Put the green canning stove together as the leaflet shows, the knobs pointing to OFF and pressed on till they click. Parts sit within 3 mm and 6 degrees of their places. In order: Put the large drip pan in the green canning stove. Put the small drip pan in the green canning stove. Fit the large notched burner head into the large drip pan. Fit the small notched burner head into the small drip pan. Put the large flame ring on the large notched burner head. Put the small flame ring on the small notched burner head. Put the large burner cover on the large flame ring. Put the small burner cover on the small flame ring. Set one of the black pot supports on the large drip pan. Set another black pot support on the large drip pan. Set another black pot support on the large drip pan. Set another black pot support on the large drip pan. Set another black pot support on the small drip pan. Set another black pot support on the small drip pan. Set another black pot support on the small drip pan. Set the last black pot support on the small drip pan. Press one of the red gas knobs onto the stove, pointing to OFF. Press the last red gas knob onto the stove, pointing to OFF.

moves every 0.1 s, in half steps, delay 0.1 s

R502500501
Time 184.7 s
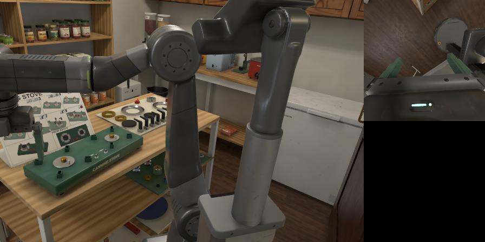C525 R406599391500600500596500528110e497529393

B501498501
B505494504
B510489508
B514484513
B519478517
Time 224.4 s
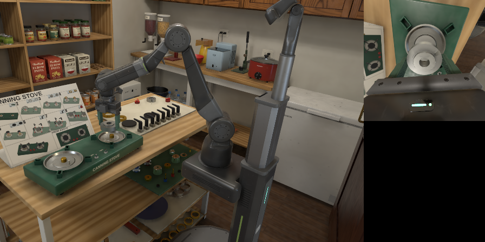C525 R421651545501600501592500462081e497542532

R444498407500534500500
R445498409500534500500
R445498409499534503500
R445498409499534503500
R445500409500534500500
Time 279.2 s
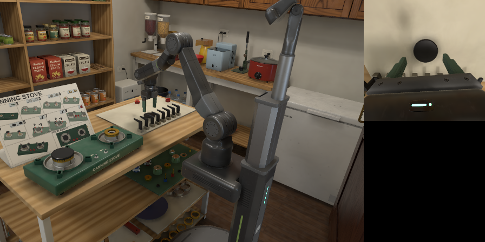C525 R460670651500600500553500585088e500556587

hold
hold
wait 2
R499498498
R498498496
hold
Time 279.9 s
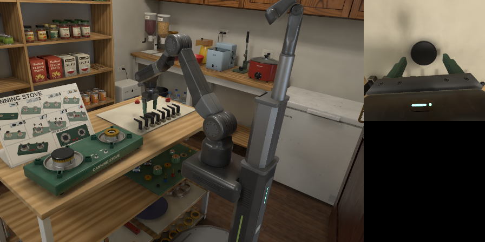C525 R460673651500600500553500585088e499557588

hold
hold
R501506497
R501516497
R501526497
R501532497498502501500
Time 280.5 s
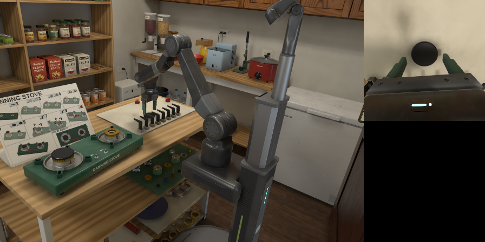C525 R460674651500600500553500585088e499558589

R501528497
R502520499500500500500
R502510499
hold
hold
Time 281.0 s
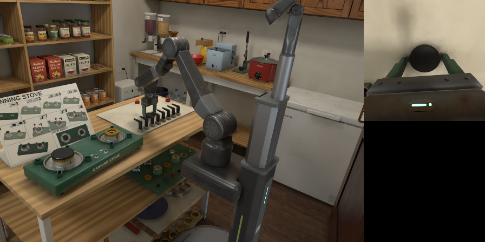C525 R460681651500600499554500584088e497561591

R501498497500500500460
R501498497500500500460
R502498499500500500460
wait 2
R499500498500500500460
R499500498500500500490
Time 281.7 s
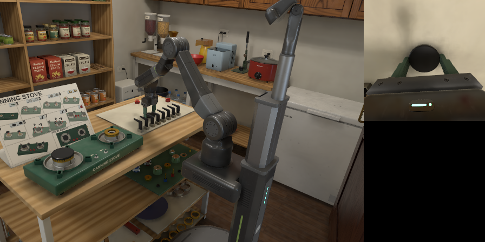C525 R460681651500600499554500584072e497561591

R501500497500500500490
R501500497500500500490
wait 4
R501484497
R501464497
R498434492
R495410480
R487402462
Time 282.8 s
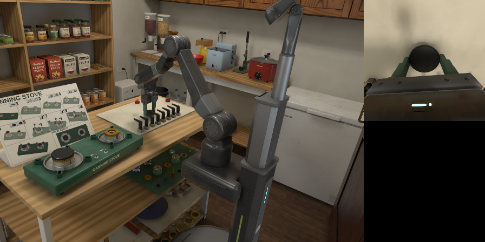C525 R460674650500600499554501584072e499558588

R480408443
R475428423
R469448408
R466466401
R466480396
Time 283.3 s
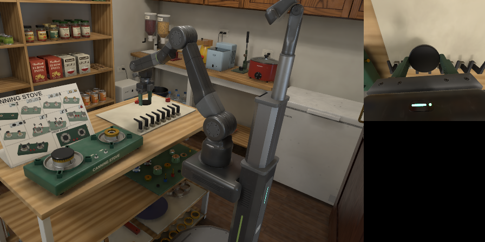C525 R454653633500600500554500584072e505546573

R465490395
R464494393
R464494393
R467494394
R467494394
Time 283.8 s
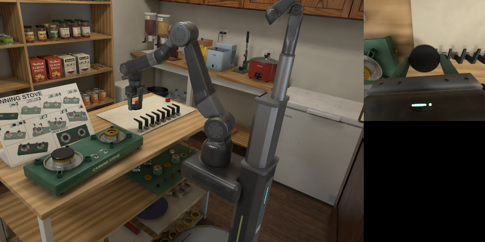C525 R444650605500600500554500584072e505540557

R465496395
R463494395
R466494396
R467496395
R466502396
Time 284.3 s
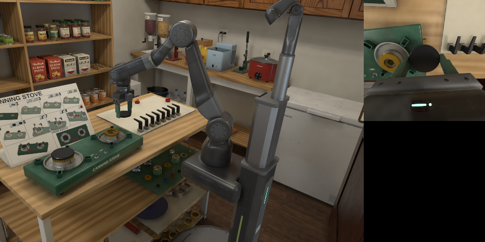C525 R434649576500600500554500584072e504539545

R467508400
R470514410
R481520440
R492522471
R500512491
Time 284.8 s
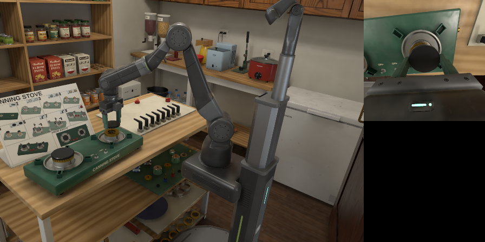C525 R425653551500600500554500584072e499541535

hold
hold
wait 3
R504498503
hold
hold
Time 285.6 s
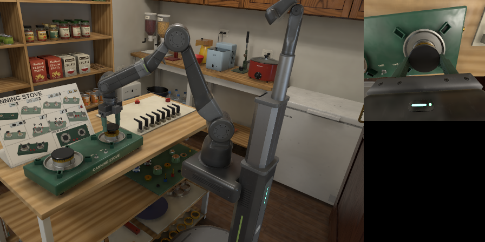C525 R425655550500600499554500584072e498541535

hold
R504504500501500502500
R504512500
R504514500
R503512501
R503510501
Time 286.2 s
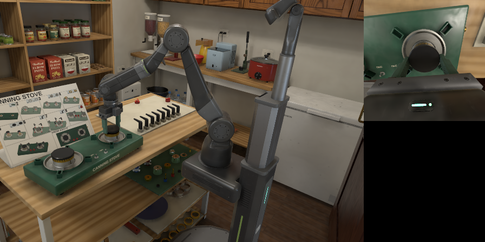C525 R425658550500600500554500584072e497542535

R503508501
hold
hold
R503500501500500500511
hold
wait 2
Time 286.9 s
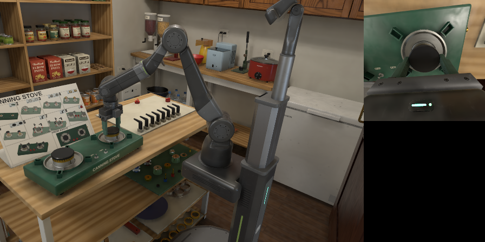C525 R425659550500600500554500584072e496543535

hold
hold
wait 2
R504482498
R505468502
R513456516501512502500
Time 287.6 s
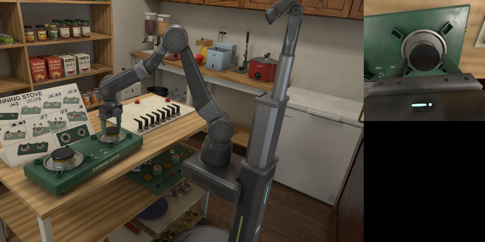C525 R425656550500600500554500584083e498542535

R524452535501526502500
R538464553501542502500
R547482566501552502460
R550494573503556501460
R553498574503558501460
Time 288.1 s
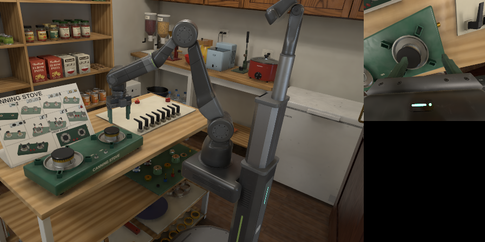C525 R433649563498600501579501561083e506537539

R552502572503558501500
R550502573503558501500
R552504572504558500500
R552504572504558500500
R552504572503558501500
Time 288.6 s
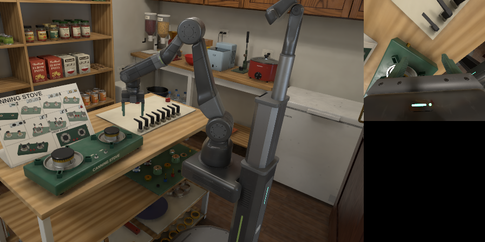C525 R447650583499600504600500510077e512535545

R552504572502558499460
R552504572504558498480
R551504571504558498500
R551502571504556498500
R551502571504556498500
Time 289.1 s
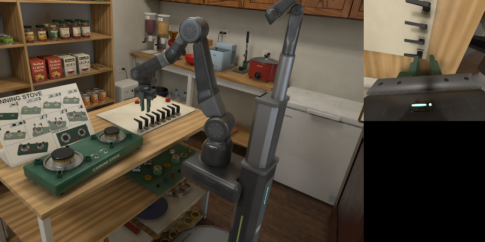C525 R461651603503600505590500456024e515535553

R551504571504558498500
R551504571504558498500
R551504571501558497500
R551504571501558497500
R551504571503558496500
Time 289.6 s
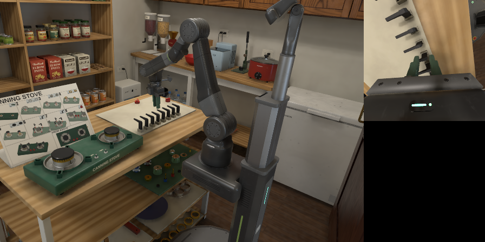C525 R475652623507600504553500415024e516537562

R552504568503556496500
R552504568501556497500
R551504571501558497500
R550504569501558497500
R551504566501558497500
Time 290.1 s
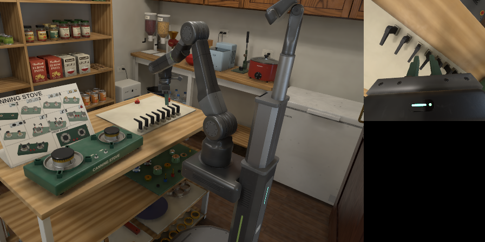C525 R488654642511599499501499400024e517541575

R551506566501558497500
R550508569501556497500
R547516566501554497500
R543522559501550497500
R531526538501534497500
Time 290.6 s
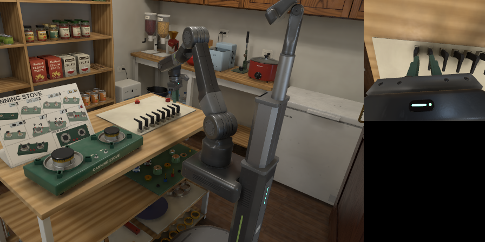C525 R502657661511599493449499414024e519548590

R516526519499518498500
R504514504
hold
R501498497503500501500
hold
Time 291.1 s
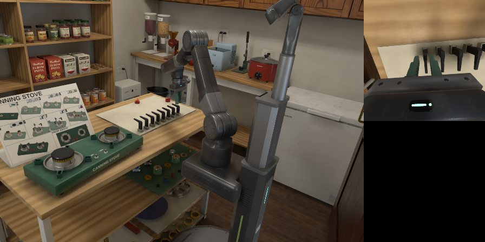C525 R505662665511599491439500421024e519552596

hold
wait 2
R497498495
R496498493
hold
hold
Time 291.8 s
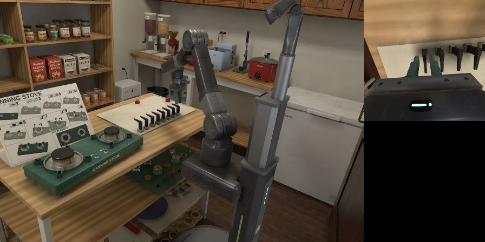C525 R504662665511599491439500421024e519552596

hold
R501508497
R501520497
R502532499
R502536499
R501532497
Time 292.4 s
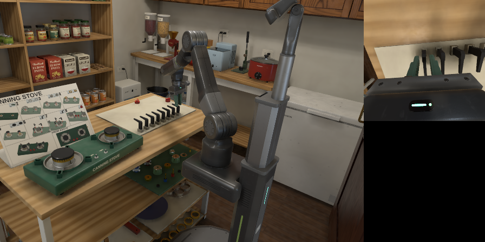C525 R504666665511599491439500421024e518554598

R501524497
R501514497
hold
hold
R501498497500500500476
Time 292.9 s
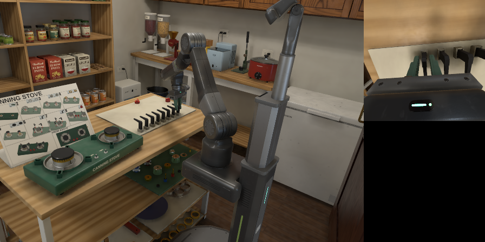C525 R505672665511599491439500421024e517556600

hold
R499498498
hold
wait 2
R501484497
R501468497
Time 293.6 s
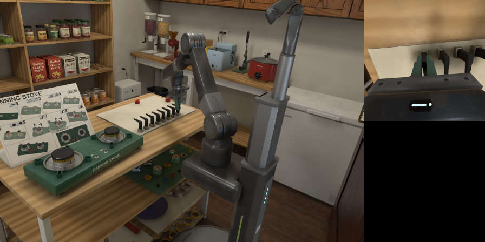C525 R504672665511599491439500421010e517556600

R501450497
R499436494
R492422488500494500500
R484414477500486500500
R469420455500472500500
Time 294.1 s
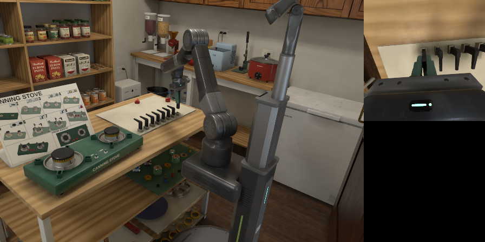C525 R504658664511599492440500420010e520550594

R452434437499460498500
R442452424499452498500
R438470417500448500500
R437484415500444500500
R434492414500444500500
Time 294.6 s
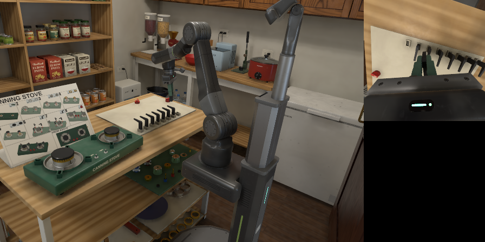C525 R491643647514599497474500403010e519541576

R434496414498444501500
R434496414498444501500
R434498414499446503500
R434498414499446503500
R434498414500444500500
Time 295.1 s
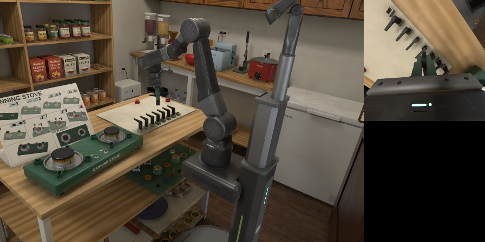C525 R473642624514599504527500404010e517537562

R433496415500444500500
R433496415498444501500
R435496416498446501500
R435498416498446501500
R434498414500444500500
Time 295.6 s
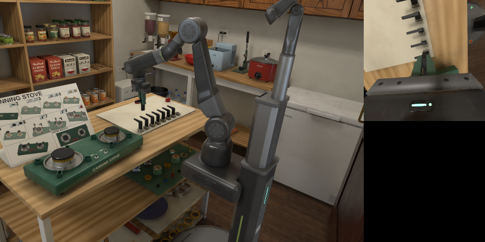C525 R454641601510599511572500431010e513535551

R433498415500444500500
R433496415498444501500
R433496415498444501500
R434498414498444501500
R434498414498446501500
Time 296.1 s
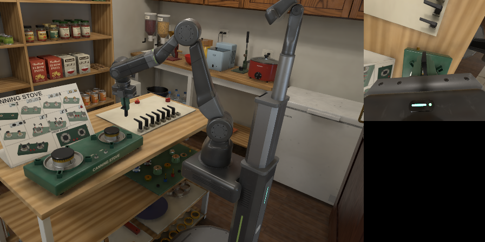C525 R435641578504599514597499478010e508537542

R434498414498446501500
R434496414499444503500
R434496414499444503500
R434496414498444501500
R434498414500444500500
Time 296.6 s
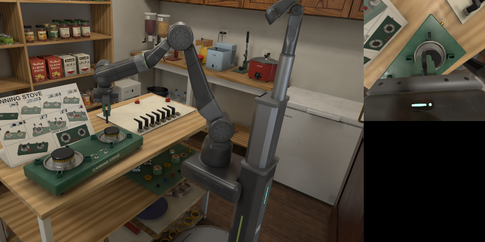C525 R416641554496599514595500530010e500540533

R433496415500444500500
R434496414498446501500
R435496416498446501500
R437496415498444501500
R436496413500444500500
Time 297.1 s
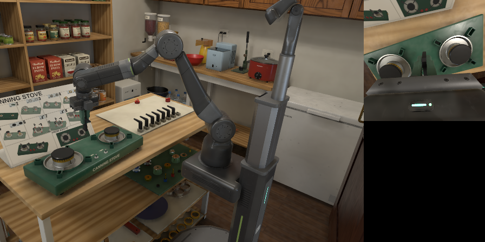C525 R398641530490599510567500574010e489548524

R436496413501444502500
R436498413499444503500
R436500413498444501500
R436506413498446501500
R437514415498446501500
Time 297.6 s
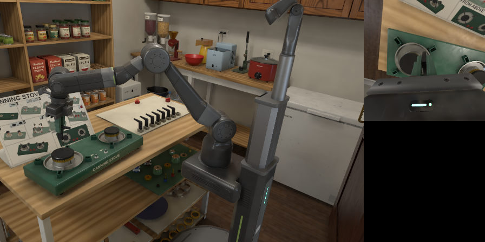C525 R379640506487599503520500598010e477560513

R445528422498450501500
R455540438501460502500
R474538462501476502500
R490530485498488501500
R499514498498496501500
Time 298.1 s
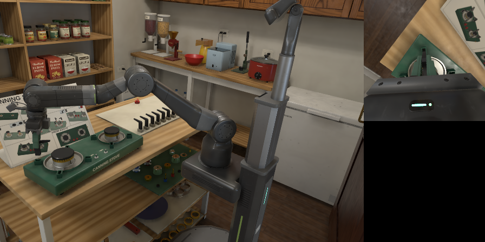C525 R365649488487599498480499598010e465579504

hold
hold
hold
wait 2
R506496504
hold
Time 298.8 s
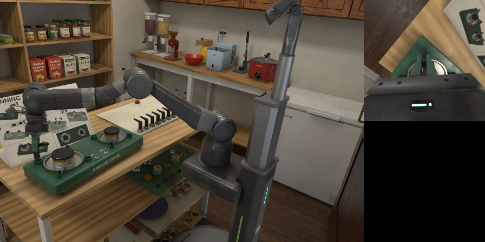C525 R365651487486599497478500598010e464581504

hold
hold
R503504501
R504510503
R504514503
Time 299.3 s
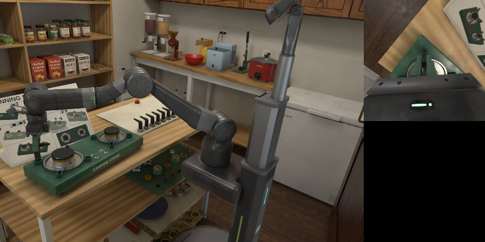C525 R365652488486599497478500598010e464580504

R503514501
R503516501
R503516501
R504516500
R504514500
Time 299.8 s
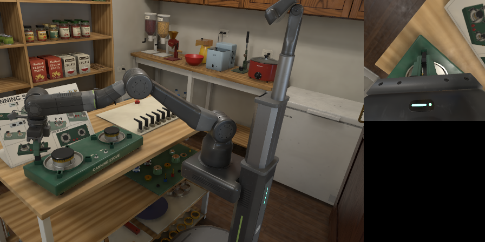C525 R365657488486599497478500598010e463581504

R504508500
hold
hold
R503500501500500500510
hold
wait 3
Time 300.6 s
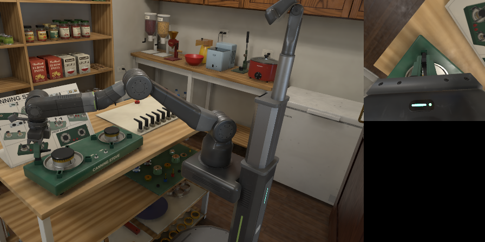C525 R365659488486599497478500598020e463582504

hold
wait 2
R504482500
R504466500
R503450501
R507444505500502500500
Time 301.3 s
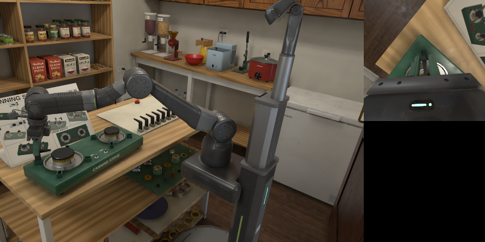C525 R365655488486599497478500598020e464581504

R527450531500508500500
R549464558501514497500
R564478578501516497500
R569492584501518497505
R571500587501520497500
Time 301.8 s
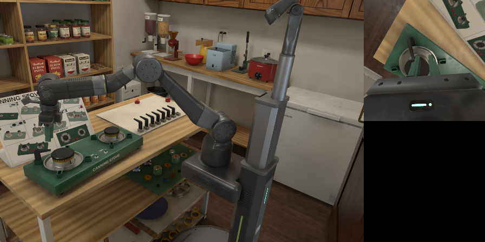C525 R376645501487599499488500599020e472567511

R570506586500520496500
R572508585500520496500
R572508585500520496500
R570506586500518496500
R570506586501518497500
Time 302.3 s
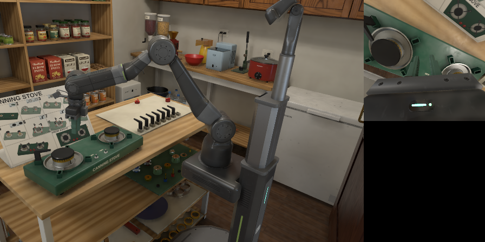C525 R394648525490600500507501600025e484552522

R570508586501520497500
R572508585500520496500
R572508585500520496500
R569506584500520496500
R570506586500518496500
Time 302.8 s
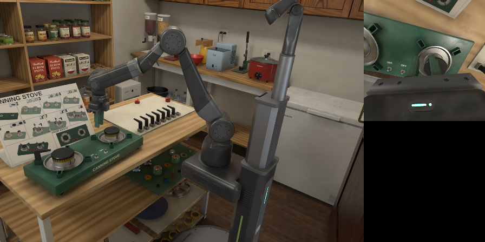C525 R415650550494600501528500596025e496543534

R570508586501518497500
R572508585499520498500
R569508584498520496500
R570508586500520496500
R569508584500520496500
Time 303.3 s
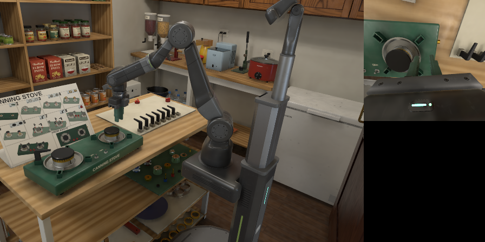C525 R432653571497600501543501590025e502539542

R571510583499518498500
R568516582499518498500
R564522578500518496500
R557526568500516496500
R539528547499510498500
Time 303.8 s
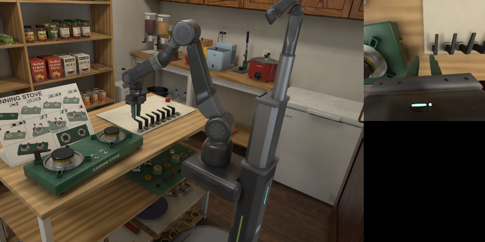C525 R449657594500600500558500581025e507538552

R522526522500506500500
R508514507
R503502501
hold
hold
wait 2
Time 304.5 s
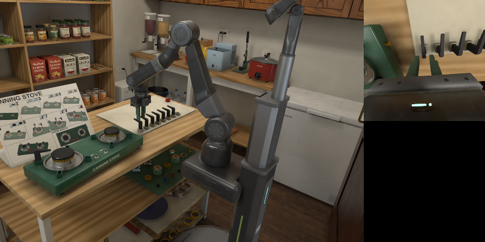C525 R453662599500600500561500579025e506540556

R501500497
hold
R501500497
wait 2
R502510499
R502522499
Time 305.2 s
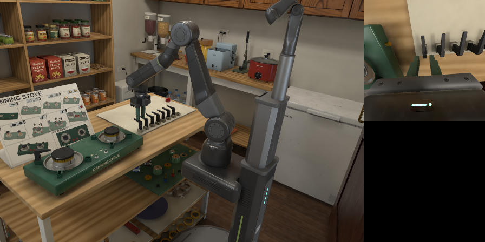C525 R453662598500600500561500579025e506540556

R502532499
R502534499
R502532499
R502526499
R502512499
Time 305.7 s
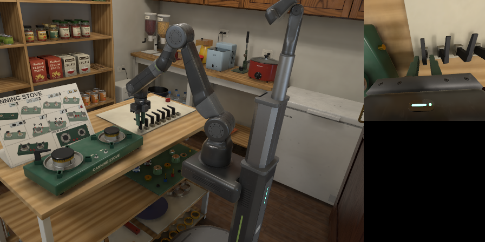C525 R453671598500600500561500579025e501543559

hold
hold
R502500499500500500476
hold
hold
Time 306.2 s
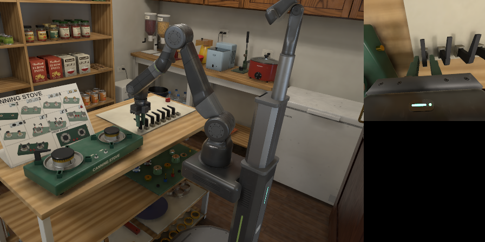C525 R453672598500600500561500579025e500544559

hold
hold
hold
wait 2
R502484499
R502468499
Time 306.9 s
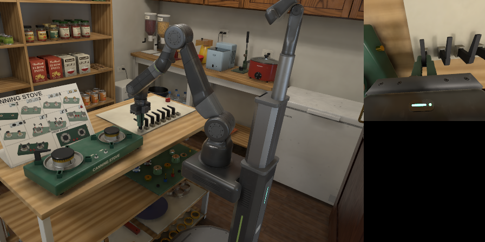C525 R453672598500600500561500579010e500544559

R502450499
R501438497
R496424488500502500500
R491414473500504500500
R479418450500508500500
